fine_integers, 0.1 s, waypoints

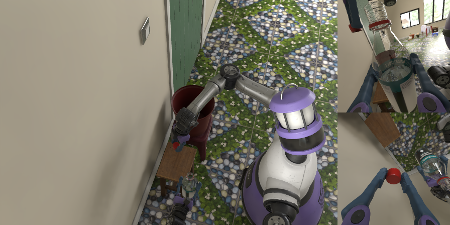R 520 -40 800, 17 14 -98, -65 76 0, 32. L 421 76 682, -3 -100 0, -100 3 0, 75. Camera 273 665 2177, 20 -52 -83, -95 -31 -4
51963,-3963,79966,-10122,27500,1105,3244,42054,7640,68205,11866,-12197,11855,7546

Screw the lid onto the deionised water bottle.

49877,-1469,83766,-10200,27519,1077,2276,41979,7717,68312,11833,-12237,11869,6588
